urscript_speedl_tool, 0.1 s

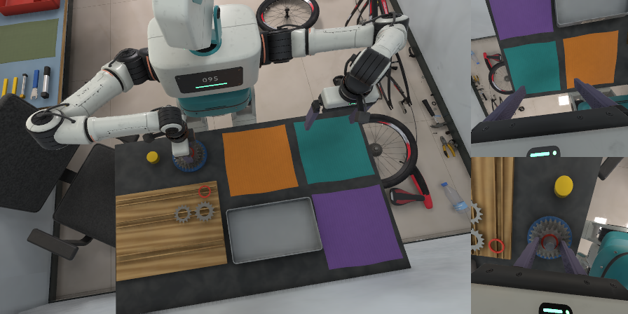R -195 892 318, -1 100 0, -16 0 99, 55. L 267 721 349, 0 100 0, -99 0 -15, 128. Base. Camera 939, -2 95 32, 100 3 0

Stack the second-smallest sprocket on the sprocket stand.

speedl(in_tool([0.000, 0.001, -0.027, 0.00, 0.00, 0.00]), a=5) # right
rq_move(146) # right
speedl(in_tool([0.000, 0.000, 0.000, 0.00, 0.00, 0.00]), a=5) # left
rq_move(0) # left
set_base([0.000, 0.000, 0.00])
